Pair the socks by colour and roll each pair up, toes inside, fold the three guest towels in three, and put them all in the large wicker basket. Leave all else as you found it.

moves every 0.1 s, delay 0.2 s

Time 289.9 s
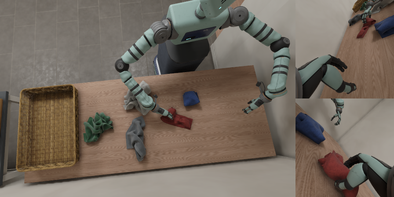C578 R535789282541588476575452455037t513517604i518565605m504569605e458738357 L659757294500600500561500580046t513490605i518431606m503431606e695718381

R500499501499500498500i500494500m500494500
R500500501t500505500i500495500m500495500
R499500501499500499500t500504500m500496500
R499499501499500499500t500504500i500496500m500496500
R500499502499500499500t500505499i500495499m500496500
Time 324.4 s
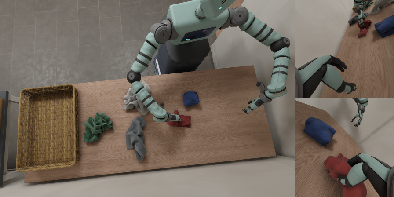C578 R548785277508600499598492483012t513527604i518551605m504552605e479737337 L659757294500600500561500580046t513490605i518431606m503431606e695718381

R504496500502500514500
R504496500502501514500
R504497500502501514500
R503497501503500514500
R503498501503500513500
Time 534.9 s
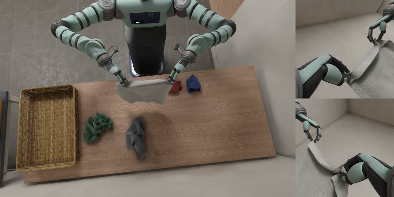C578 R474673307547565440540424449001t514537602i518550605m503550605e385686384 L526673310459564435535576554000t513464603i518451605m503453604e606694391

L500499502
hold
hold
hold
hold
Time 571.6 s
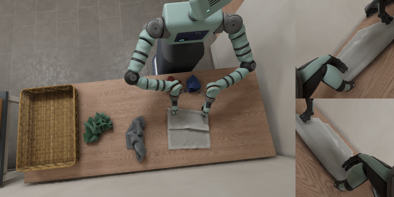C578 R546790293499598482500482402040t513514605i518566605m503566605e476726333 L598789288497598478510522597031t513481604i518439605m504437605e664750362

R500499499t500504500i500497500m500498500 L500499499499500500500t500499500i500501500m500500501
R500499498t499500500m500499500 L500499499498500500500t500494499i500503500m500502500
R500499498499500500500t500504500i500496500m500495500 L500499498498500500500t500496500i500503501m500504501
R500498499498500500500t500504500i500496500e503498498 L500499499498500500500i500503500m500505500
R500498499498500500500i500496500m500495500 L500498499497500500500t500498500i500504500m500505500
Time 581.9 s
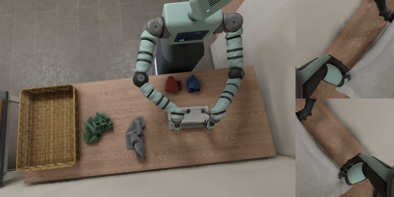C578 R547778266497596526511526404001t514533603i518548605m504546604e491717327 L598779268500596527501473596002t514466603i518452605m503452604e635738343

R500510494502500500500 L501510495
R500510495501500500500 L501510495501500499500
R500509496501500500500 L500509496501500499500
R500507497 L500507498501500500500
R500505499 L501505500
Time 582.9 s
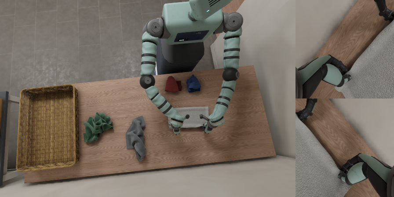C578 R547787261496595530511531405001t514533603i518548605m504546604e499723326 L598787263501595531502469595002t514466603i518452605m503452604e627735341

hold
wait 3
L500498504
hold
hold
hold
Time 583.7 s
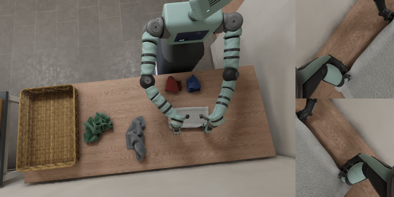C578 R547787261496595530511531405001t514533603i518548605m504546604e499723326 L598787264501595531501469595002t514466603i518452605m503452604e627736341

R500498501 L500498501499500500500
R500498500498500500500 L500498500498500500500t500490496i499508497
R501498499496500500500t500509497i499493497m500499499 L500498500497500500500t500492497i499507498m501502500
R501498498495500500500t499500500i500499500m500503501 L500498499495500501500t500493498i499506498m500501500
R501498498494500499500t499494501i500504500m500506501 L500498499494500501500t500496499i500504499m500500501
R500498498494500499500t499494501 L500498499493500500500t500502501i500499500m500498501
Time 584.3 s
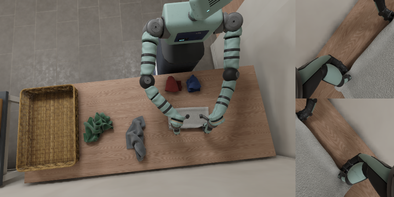C578 R548787260496596527511527404001t514533603i518548605m504547604e498723327 L598787263501596527501473596002t513466603i518452605m503452604e629737342

R500498498493500499500t499490501i500507500m500506500 L500498498492500500500t499509501i500494500m500494501
R500498498492500499500t499495500i500503500m500502500 L500498498492500500500t499507501i500497500m500497500
R501498498490500499500t500493500i500506500m500505500e494499500 L500498498491500501500t499512501i500492500m500493500
R501498498489500499500t500498500i500502500m500502500 L500498499489500501500t500504500i500497500m500498500
R500497498489500499500t500495500i500506500m500506500 L500497499489500500500t500507500i500493500m500493500
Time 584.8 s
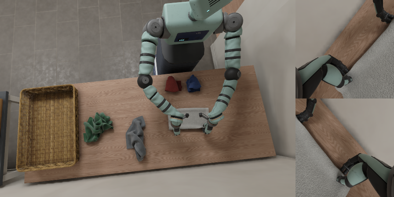C578 R548787258498599513512513402017t512524604i518554605m504554605e494723327 L598787260500599513502487599013t513473604i518447605m503447605e634741344

R500497500490500499500t500498500i500503500m500503500 L500497500490500500500t500501500i500499500m500498500
R500496501492500499500t500495500i500505500m500506500 L500495501492500501500t500506500i500495500m500494500
R500493501494500499500t500498500i500502500m500502500 L500493502494500501500t500502500i500498500m500498500
R500488502495500499500t500495500i500504500m500504500 L501488502494500500500t500505500i500495500m500495500
R500484503495500499500t500497500 L501483502495500500500t500502500i500498500m500498500
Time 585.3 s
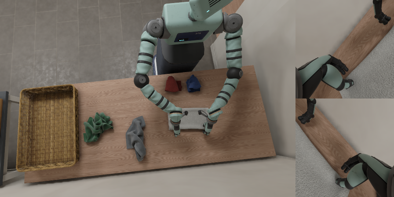C578 R548786256500600495512495401028t512519604i518560605m504560605e489723328 L598786259500600495501505600027t512481604i518441605m503440605e640746347

R500481503496500500500t500496500i500504500m500504500 L500480503496500500500t500505500i500496500m500496500
R500480503497500500500i500502500 L500479503497500500500t501502500i500498500m500498500
R500481503497500499500t500497500i500503500m500503500 L500482502498500500500t501504500i500496500m500497500
R500484503t500497500 L500484502498500500500i500498500
R498486503500499500500i500503500m500502500 L499487503499501500500t500503500i500497500m500497500
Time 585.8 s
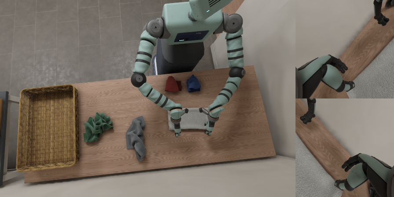C578 R548777257502599487512487402037t512515604i518564605m503565605e485719328 L598777259500599487501513599036t512485604i518436605m503436605e643745348

R497488504t501497500m500502500 L497489504
R495489506500498500500i500502500m500502500e494491502 L494489504500502500500t500503500i500497500m500497500
R492488508500496500500t500497500i500502500m500502500 L492489505500503500500
R490488510500495500500t500498500m500502500 L490490506500504500500t500503500i500498500m500498500
R488490511500495500500t500498500i500502500m500502500 L487490506500505500500i500498500m500498500
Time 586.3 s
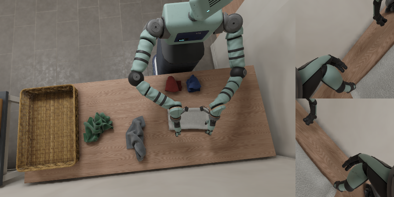C578 R546771258502599486514486402044t513511604i518568605m503568605e480714330 L596771260499599486504514599044t513489604i518432605m503432605e644743347

R486490512500493500500 L485490506500507500500t500502500i500498500m500498500
R484489514500492500500t500498500i500502500m500502500 L483490508500508500500t500502500i500498500m500498500
R482489516501492501500 L481491509500508500500t500502500i500498500m500498500
R480490517501491501500t500498500i500502500m500502500 L478491509500508500500t500502500i500498500m500498500
R478491518501489500500 L477491510500509500500t500502500i500498500m500498500
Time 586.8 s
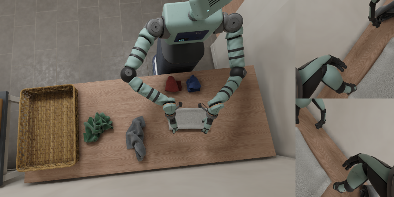C578 R539766265504599486527486405049t513509604i518570605m503570605e468710335 L588766263498599486516514598049t513492604i518430605m503430605e642742346

R477491519501489500500t500498500i500502500m500502500 L476491510500511500500t500502500i500498500m500498500
R475491521501488500500 L473492511500512501500t500502500i500498500m500498500
R473491522501487500500t500498500 L471493512500512501500t500503500i500498500m500498500
R472492523501486500500m500501500 L470493512500512500500i500498500
R470493524501486501500i500501500m500501500 L468493512500513500500i500498500m500498500
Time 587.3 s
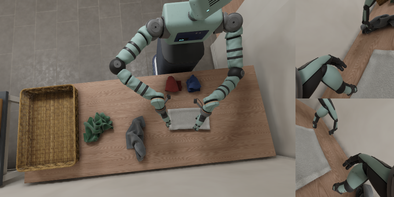C578 R525761275506599489547487413053t513507604i518572605m503572605e453705347 L574763268495599487535514593054t513494605i518427605m503427605e637741344

R468493526502485501500t500499500 L467494513500514501500
R467493527502484501500t500499500i500502500m500501500 L466494514500515501500t500502500i500498500m500498500
R466494528502483501500 L464494514500516500500
R465495529502483501500t500499500m500501500 L463496514500516500500t500502500m500498500
R464496529502482501500 L462496515500516501500i500499500
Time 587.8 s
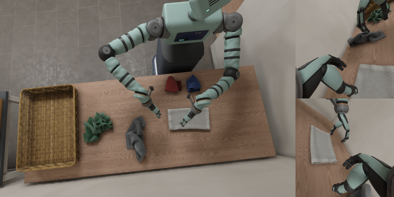C578 R507758289507599492570489429056t513505604i518574605m503573605e441699364 L554760275492599489558514580059t513497605i518424605m503425605e627738342

R464496529502482502500 L462497515500516501500t500501500
R470496525502485502500 L468497512500513500500t500501500
R479497519501489501500 L478498509500510500500
R489499510501494500500 L490498506
hold
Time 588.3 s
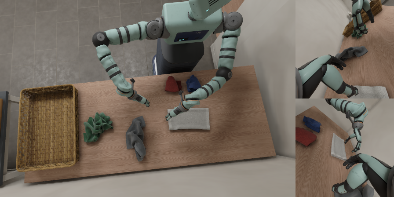C578 R489757303506600496588493453057t513505604i518574605m503574605e436694378 L534759281490599492578513561062t512498605i518423605m503423605e614735341

L501498501
R502498501
hold
L501498502 B499495502
B497486507
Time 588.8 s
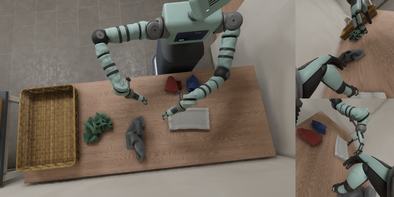C578 R487757304506600497590493456057t513505604i518574605m503574605e436694378 L532759282489599492580514558063t512498605i518423605m503423605e614735341

B495476512
B494467516
B493459520
B491451523
B490445526
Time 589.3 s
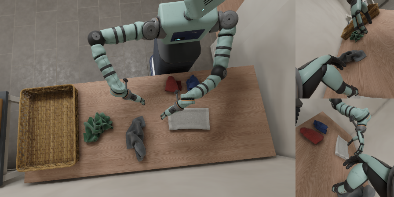C578 R480757302506600497591493460057t513505604i518574605m503574605e423694373 L527759282489599492577514562063t512498605i518423605m503423605e603735345

B490441529
B489437531
B489435532
B489434531
B489435531
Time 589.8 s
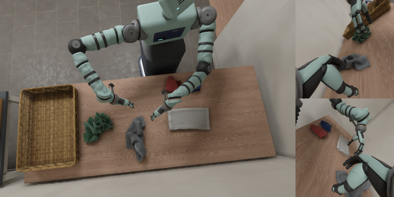C578 R461757296507600498595493470057t513505604i518574605m503574605e396694359 L509759281490599491570514570063t512498605i518423605m503423605e578735352

B489438530
B490443528
B491448525
B492454522
B493462519
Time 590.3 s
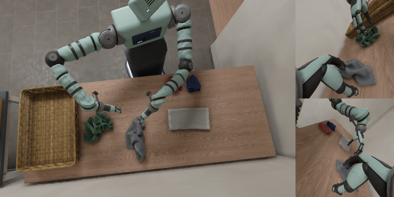C578 R442757286507600499598493481057t513505604i518574605m503574605e371695342 L491759277492599489562513577063t512498605i518423605m503423605e553735356

B494470515
B496479510
B498489505
hold
hold
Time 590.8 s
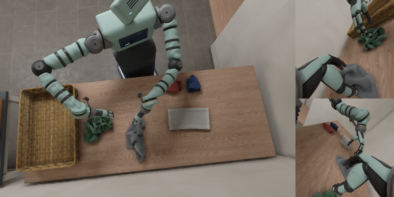C578 R433757280507600499599493487057t513505604i518574605m503574605e361694334 L483759274492599489557513581063t512498605i518423605m503423605e542735356

hold
hold
hold
hold
hold
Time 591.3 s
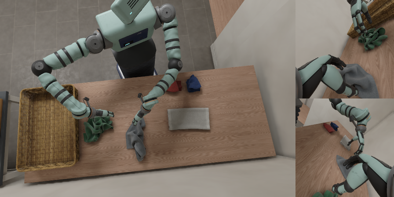C578 R433757280507600499599493487057t513505604i518574605m503574605e361694334 L483759274492599489557514581063t512498605i518423605m503423605e541735356

hold
L500506501501501499500
L499515500502502499500
L498523498503504498500
L497528498503504497500t500499500i500501500
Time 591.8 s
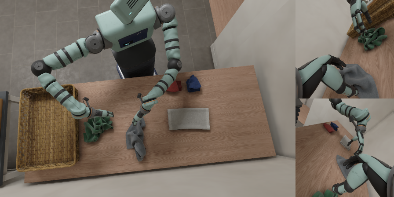C578 R433757281507600499599493487057t513505604i518574605m503574605e361694334 L483762274493599490558512581063t512498605i518423605m503423605e540736356

L498528498503504497500m501500500
L499526499502503498500
L499521500501502499500
L499517501e491499499
L500515501e495497499
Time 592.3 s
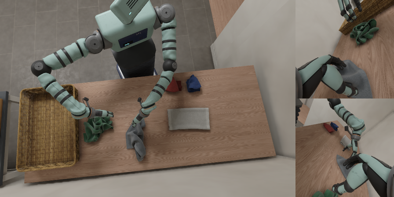C578 R433757280507600499599493487057t513505604i518574605m503574605e361694334 L482777272496600496564505577062t513498605i518424605m504423605e532738356

L501514501e496498499
L500512502e495499499
L500510502e494499499
L500508502e494499499
L500506502e494499499
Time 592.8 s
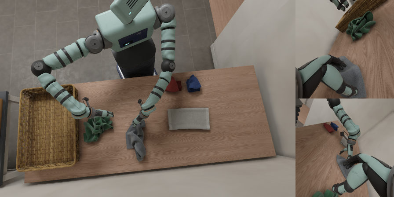C578 R433757280507600499599493487057t513505604i518574605m503574605e361694334 L481786272497600496564505576062t513498605i518424605m504423605e531737356

L501503502e496498497
L501501502
L500499502500500500500
hold
hold
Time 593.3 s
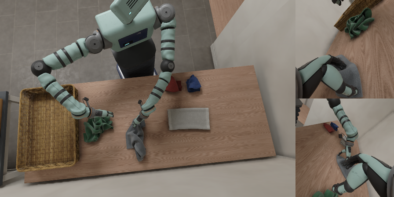C578 R433757280507600499599493487057t513505604i518574605m503574605e361694334 L481789272497600496564505577062t513498605i518424605m504423605e530737356

hold
hold
L501498502
L502498502
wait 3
L501499502
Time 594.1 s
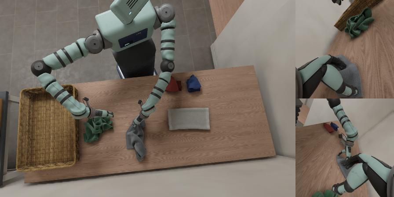C578 R433757280507600499599493487057t513505604i518574605m503574605e361694334 L481789271497600496564505576062t513498605i518424605m504423605e530737356

L501502502
L500504503
L500504503
L501503502
L501503502t501500500
hold
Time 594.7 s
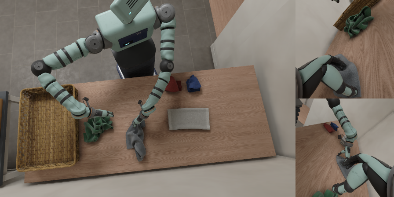C578 R433757281507600499599493487057t513505604i518574605m503574605e361694334 L481791272497600497564505576062t512498604i518424605m504423605e529737356

L501502502t502500500
hold
hold
R500498501 L501501502t502496500i500503500m500501500
Lt502488500i500508500m500504500
Lt502480500i499512500m500507500
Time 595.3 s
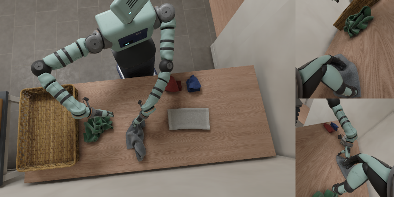C578 R433757281507600499599493487057t513505604i518574605m503574605e361695334 L481791272497600497564504576061t512498604i518424605m504423605e528737356

Li500511500m500507500
Lt501482498i500510499m500507499
Lt501489498m500507499
Lt500495499m500504500
L501501502t500504501i500497501m500501501
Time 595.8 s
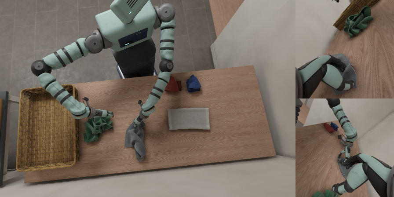C578 R433757281507600499599493487057t513505604i518574605m503574605e361695334 L481791272497600497564504577030t513478603i518439605m504433604e528737356

Lt500511502i500493501m500497501
Lt500513502i500491501
Lt500515501i500492500m499496500
Lt500515501i500494500
Lt500514500
Lt500513500
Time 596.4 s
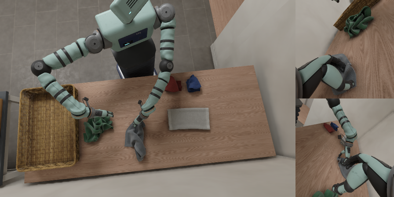C578 R433757281507600499599493487057t513505604i518574605m503574605e361694334 L481791272497600497564505576041t513484604i518431605m504431605e528737356

Lt500503500i500501500
Lt500491500i500505500m500503500
Lt501481498i500510499m501505499
Lt501475496i500513499m501507499
Lt502477495i500511498m500506499
